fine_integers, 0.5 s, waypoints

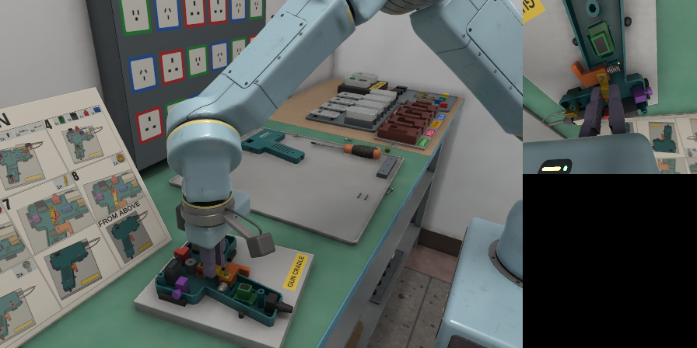R 479 365 52, 0 0 -100, -9 100 0, 10. Base. Camera 200 674 414, 48 -75 -46, -84 -55 1
47851,36468,5163,1366,-31366,1,1048,0,0,0

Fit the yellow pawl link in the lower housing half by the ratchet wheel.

47851,36468,5163,1321,-31386,-26,2554,0,-1,0
